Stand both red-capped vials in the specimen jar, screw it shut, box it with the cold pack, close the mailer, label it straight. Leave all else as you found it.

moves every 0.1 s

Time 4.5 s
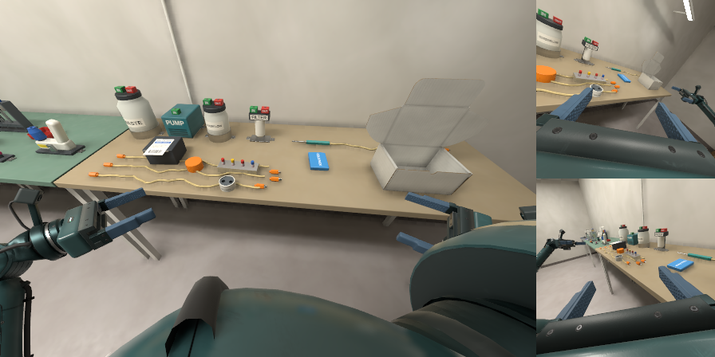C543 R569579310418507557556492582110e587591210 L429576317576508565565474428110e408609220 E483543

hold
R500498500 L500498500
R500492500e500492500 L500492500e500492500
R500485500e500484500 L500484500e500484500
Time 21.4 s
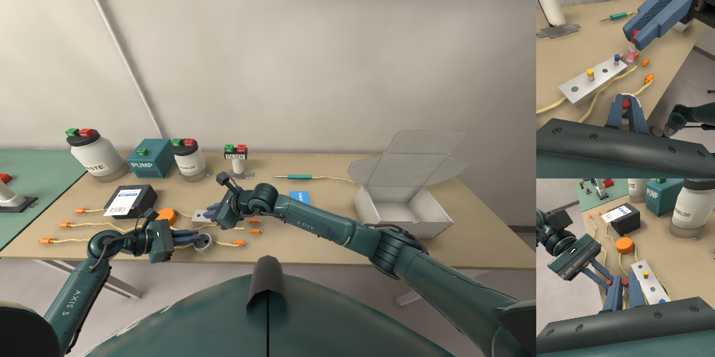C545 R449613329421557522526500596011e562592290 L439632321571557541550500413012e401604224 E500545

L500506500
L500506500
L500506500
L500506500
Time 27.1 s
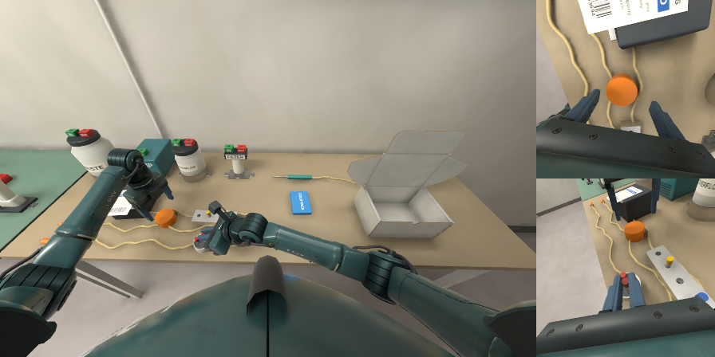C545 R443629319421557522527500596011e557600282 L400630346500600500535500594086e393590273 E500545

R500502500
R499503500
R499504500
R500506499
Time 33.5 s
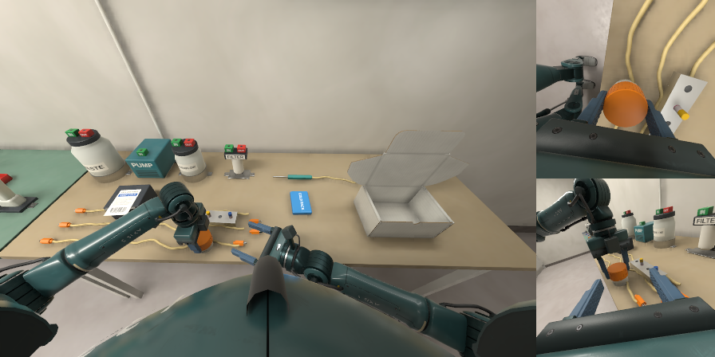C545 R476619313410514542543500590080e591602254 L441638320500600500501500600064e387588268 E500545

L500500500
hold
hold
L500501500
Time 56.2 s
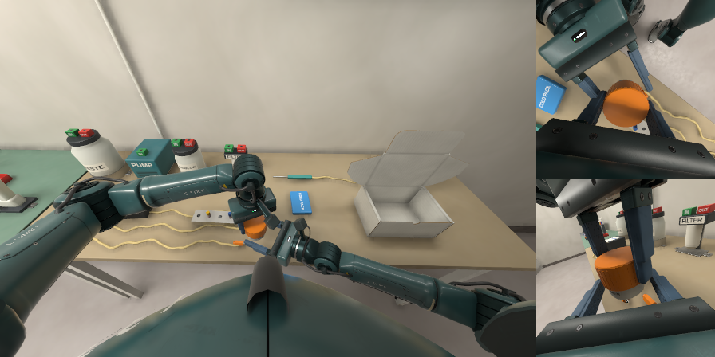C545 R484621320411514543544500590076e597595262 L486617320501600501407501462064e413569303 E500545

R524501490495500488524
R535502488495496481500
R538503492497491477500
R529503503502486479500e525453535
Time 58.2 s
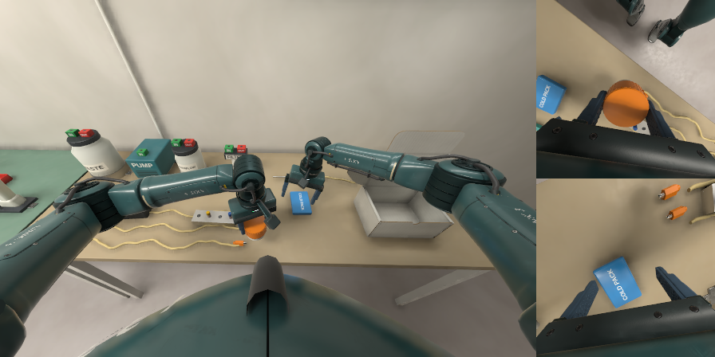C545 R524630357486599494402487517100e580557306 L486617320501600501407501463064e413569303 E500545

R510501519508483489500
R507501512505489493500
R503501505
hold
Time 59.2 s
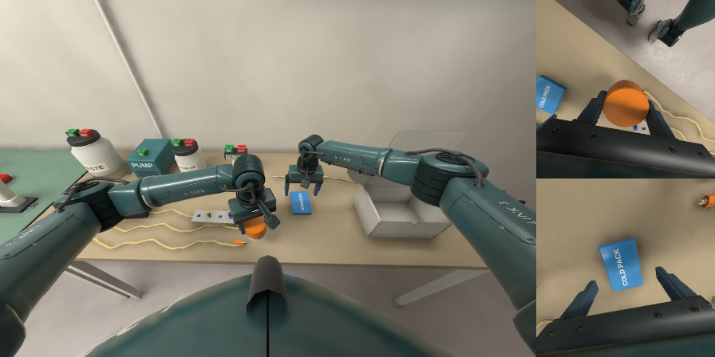C545 R528633363499600500400499499100e575556308 L486617320501600501407501463064e413569303 E500545

R504528497
R503530497500500499500
R501526499
R500519500
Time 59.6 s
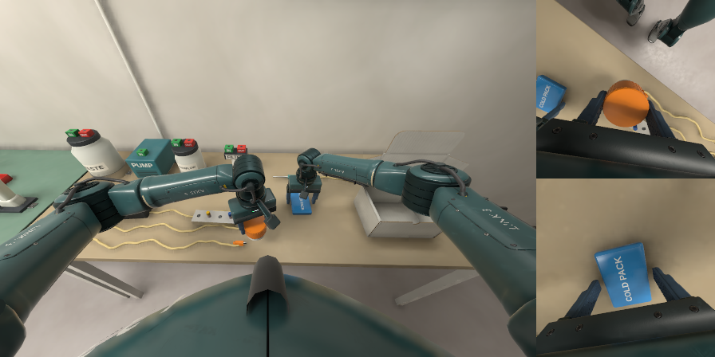C545 R528644362500600500400500499090e573561307 L486617320501600501407501462064e413569303 E500545

R500510500
hold
hold
R500499500500500500478
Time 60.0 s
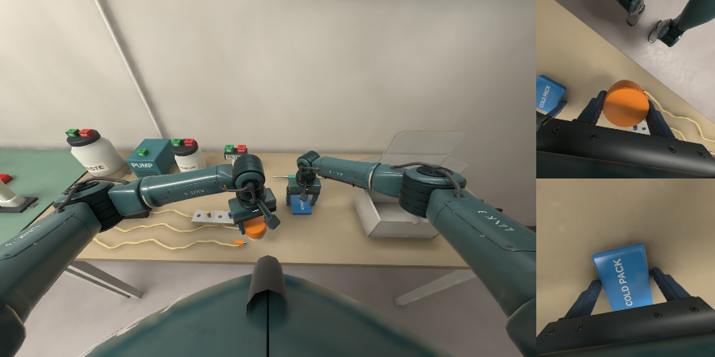C545 R528646362500600500400500499089e572563307 L486617320501600501407501463064e413569303 E500545

hold
R500500500
hold
hold
hold
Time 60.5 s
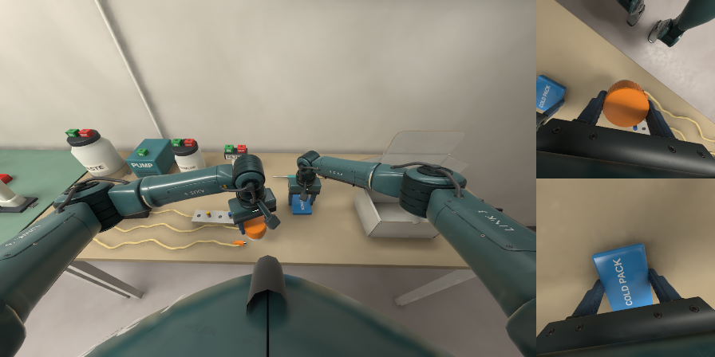C545 R529646362500600500400500499074e572563307 L486617320501600501407501463064e413569303 E500545

R499489499 L490496505500494500500
R497476497500500500490 L478491510500486500500
R490464490 L467486516500477500500
R483461481500501500500 L462483521500471500500
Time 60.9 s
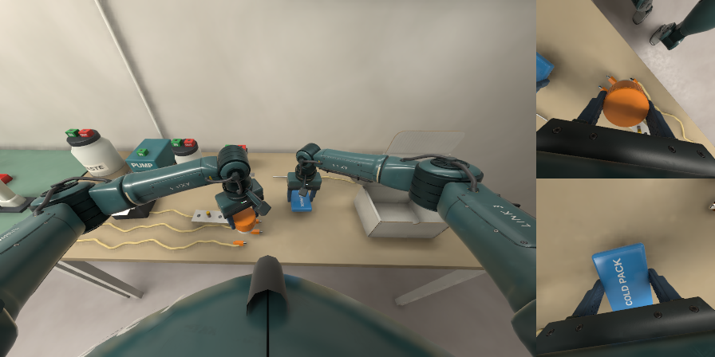C545 R526635359500600500400500500074e575558308 L476613325501600501419501441064e407567301 E500545

R476461475 L463480524499468500500
R473464471 L467479525499466500500
R471465470 L475480524499466501500
R472466470500501500500 L483480523500467501500e496487503
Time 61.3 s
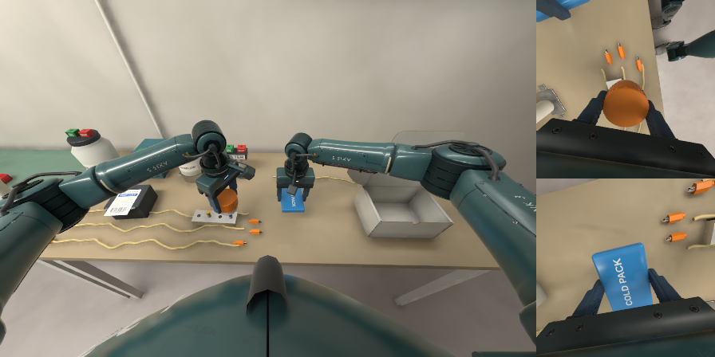C545 R515620347500600501400500500074e578551309 L463604335500600500456500410064e399563299 E500545

R472466470e493481505 L490480524500467501500e502483508
R475469473 L495482522500470500500e505486508
R480476480499500500500 L500486517500477500500e507491507
R486484486 L501490511500484500500e504491505
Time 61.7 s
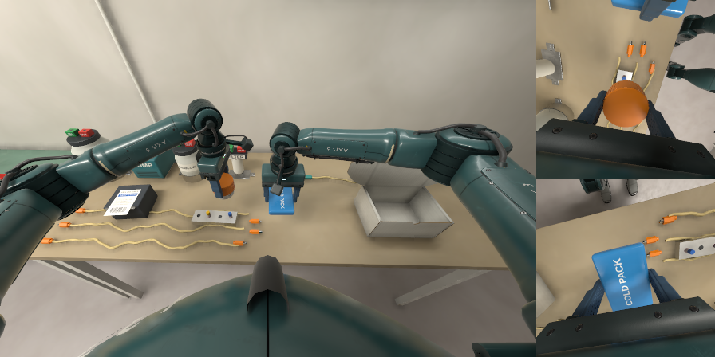C545 R505608337501600500400501501074e575544310 L461597344500600499494499400064e401557302 E500545

R493492493 L502495506501492500500e503492504
hold
R500499500 L500500500500500500500
hold
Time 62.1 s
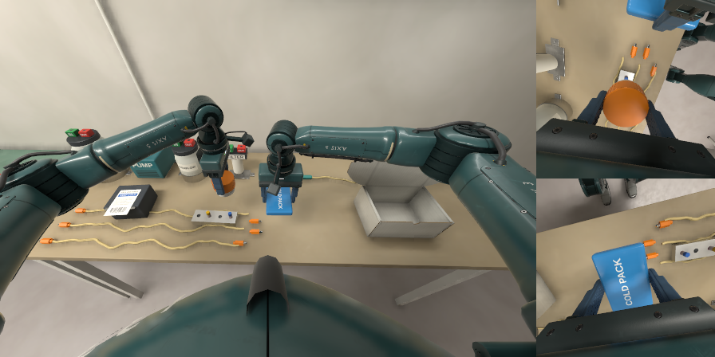C545 R504607336500600500400500501074e574543311 L462597345500600500499500400064e401555303 E500545

hold
R500500500 B500499500
B500496500
B500492500
B500489500
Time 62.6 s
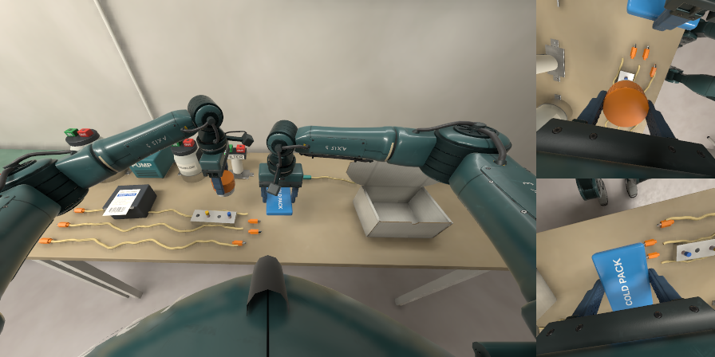C545 R504607336501600500400501501074e574543311 L462597345500600500499500400064e401555303 E500545

B500487500
B500484500
B500481500
B500478499
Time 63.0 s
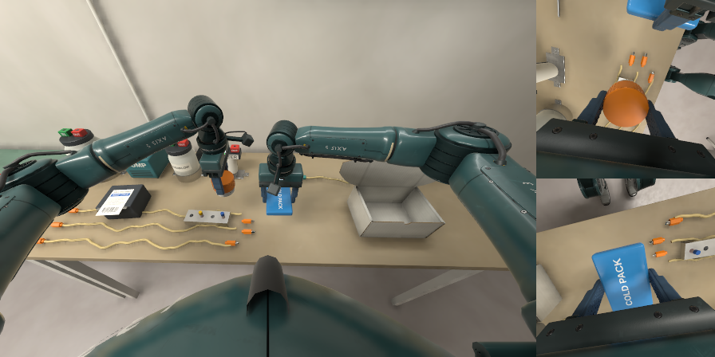C545 R504607336500600500400500501074e574543311 L462597345500600500499500400064e401555303 E500545

B500475499
B499473500
B499471500
B500469500
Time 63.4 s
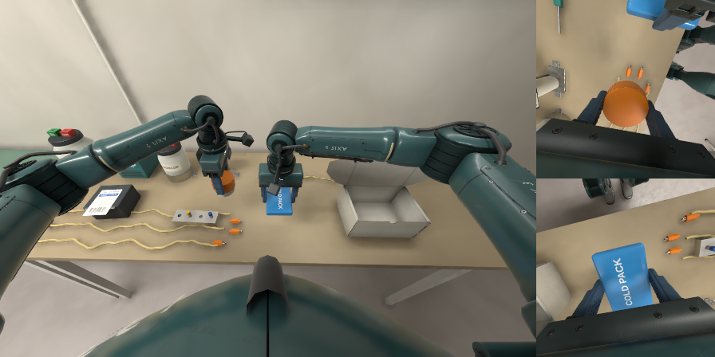C545 R504607336500600500400500501074e574543311 L462597345500600500499500400064e401555303 E500545

B500467499
B500465500
B500463500
B500462500
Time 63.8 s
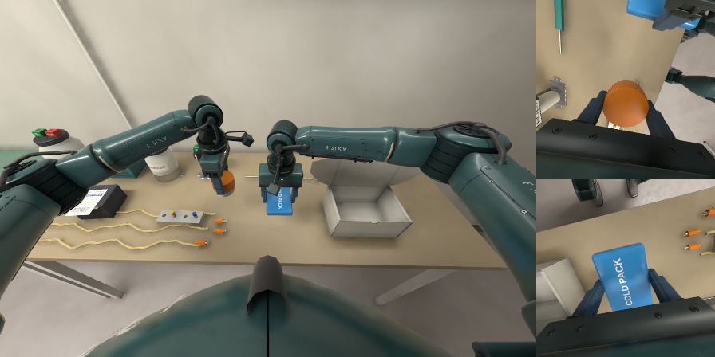C545 R504607336500600500400500501074e574544311 L462597345500600500499500400064e401555303 E500545

B499462499
B499460499
B500459499
B500459500
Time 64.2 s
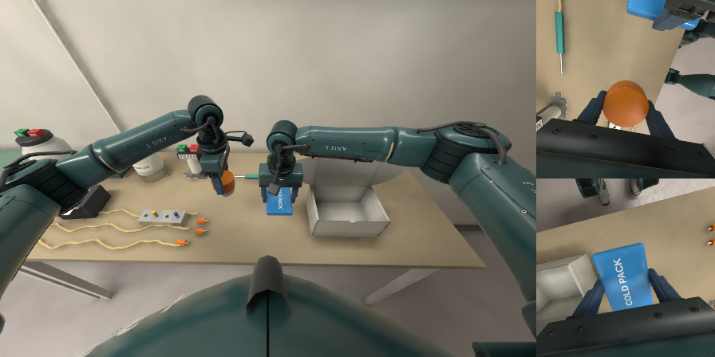C545 R504607336500600500400500501074e574544311 L462597345500600500499500400064e401555303 E500545

B500460500
B499459500
B499460499
B500460499
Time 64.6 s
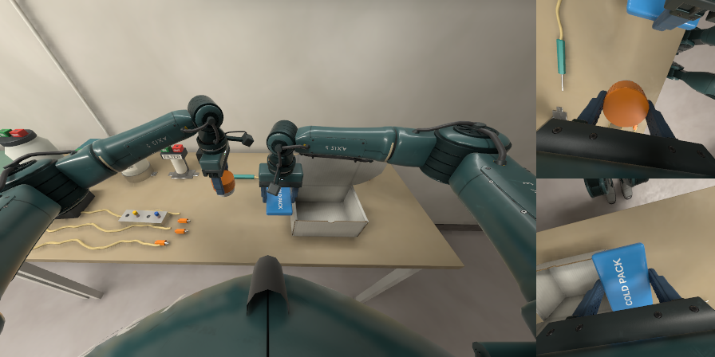C545 R504607336500600500400500501074e574543311 L462597345500600500499500400064e401555303 E500545

B500460499
B500461500
B499463500
B500465500
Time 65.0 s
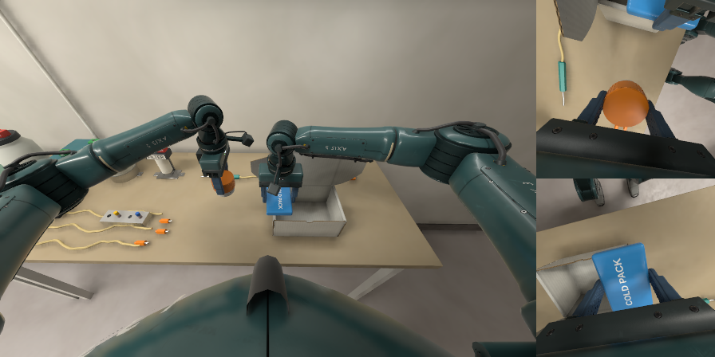C545 R504607336500600500400500501074e574543311 L461597345500600500499500400064e401555303 E500545

B500466499
B500468499
B499469500
B499471500
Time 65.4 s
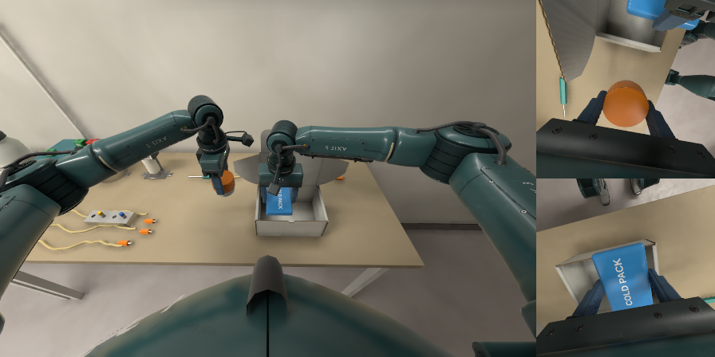C545 R504607336500600500400500501074e574543311 L461597345500600500499500400064e401555303 E500545

B500474500
B500477499
B500480500
B500482500
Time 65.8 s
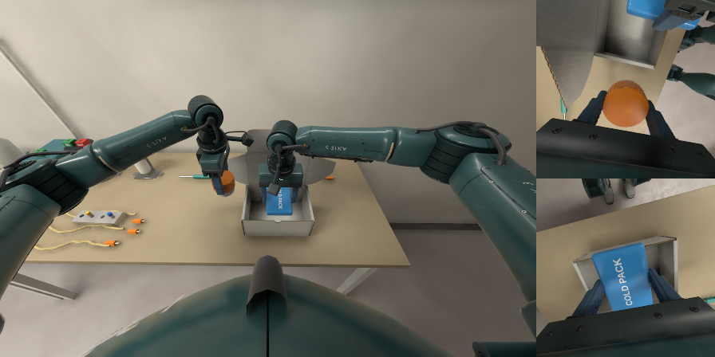C545 R504607336500600500400500501074e574543311 L461597344500600500499500400064e401555303 E500545

B500485500
B500488500
B500491500
B500494500
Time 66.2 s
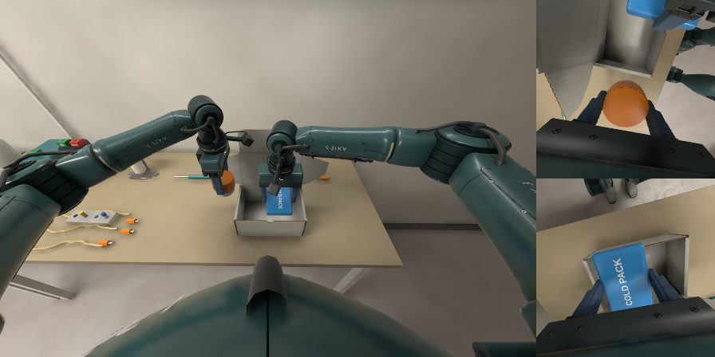C545 R504607336500600500400500501074e574543311 L462597345500600500499500400064e401555303 E500545

B500497500
hold
hold
hold
hold
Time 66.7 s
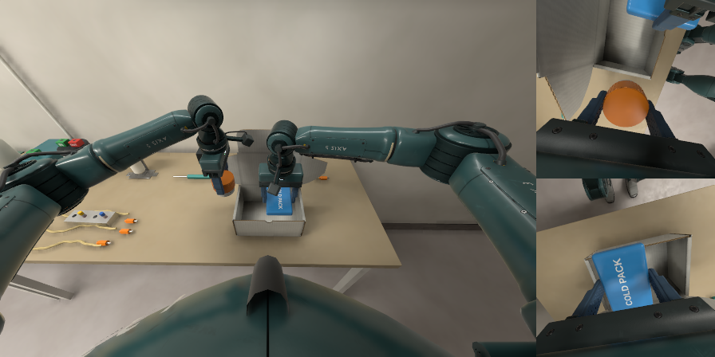C545 R504607336500600500400500501074e574543311 L462597345500600500499500400064e401555303 E500545

R500504506 L500502499500506500500
R500509512 L500504499500513500500
R501513517 L500506499500520500500
R501514518 L500508498500525500500
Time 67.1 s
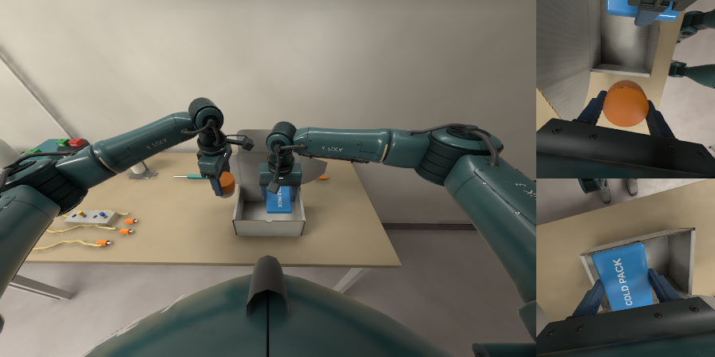C545 R504610340500600500400500501074e572545311 L462598344500600500482500402064e401555303 E500545

R501512516 L501509497500528500500
R500508511 L501509497500529500500
R500504506 L500509498500528500500
L500508498500524500500
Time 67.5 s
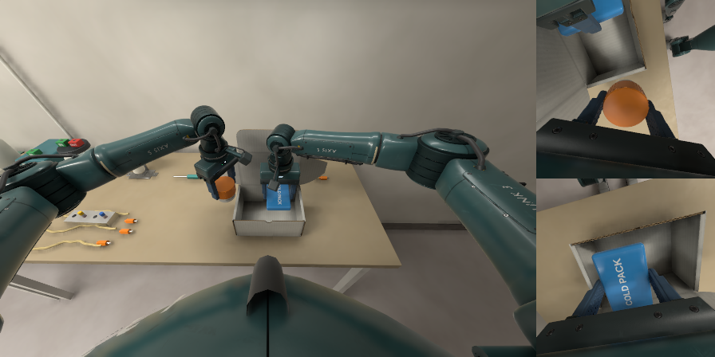C545 R504614345500600500400500501074e570547311 L462602343500600500444500417064e400556302 E500545

R500500500 L500506498500519500500
L500504499500513500500
L500502499500507500500
hold
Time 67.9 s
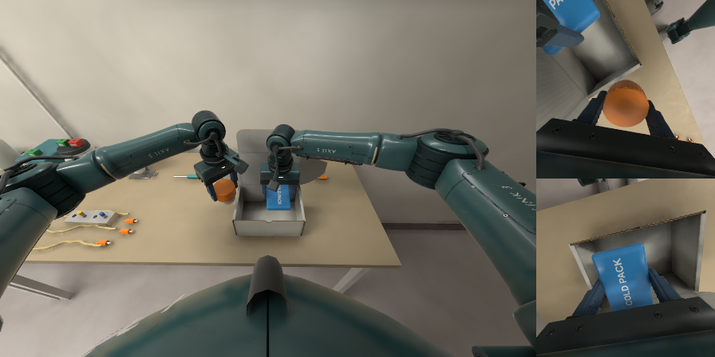C545 R504614345500600500400500501074e570547311 L462604343500600500428500430064e400556302 E500545

hold
hold
hold
R502511501500501500500
R503525503500502500500
